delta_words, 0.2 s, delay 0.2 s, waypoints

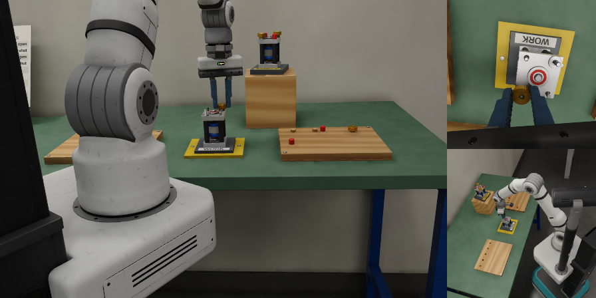R -16 263 1132, 0 100 0, -99 0 -13, 23. Base. Camera 383, -1 33 95, 100 4 0

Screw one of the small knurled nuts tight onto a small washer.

R right 0 tipaway 0 open 10 B500500500
